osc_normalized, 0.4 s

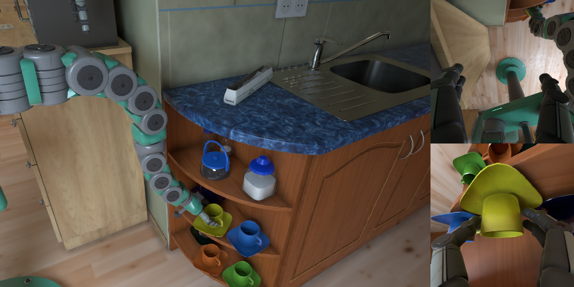R 696 -439 51, 55 -35 -76, 53 85 0, 73, tips 0 -47 145, 12 42 147, -12 44 147. L 528 -78 719, 0 0 -100, -47 -88 0, 126, tips 0 75 145, 12 -74 147, -12 -74 147. Camera 1 -908 928, 69 47 -55, 58 -81 5

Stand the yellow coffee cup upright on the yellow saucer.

[-0.037, 0.026, 0.050, 0.000, 0.000, 0.000, -0.31, 0.000, -0.016, 0.000, 0.000, 0.026, 0.000, 0.000, 0.031, 0.000, 0.000, 0.000, 0.000, 0.000, 0.000, 0.000, -1.00, 0.000, 0.000, 0.000, 0.000, 0.000, 0.000, 0.000, 0.000, 0.000]
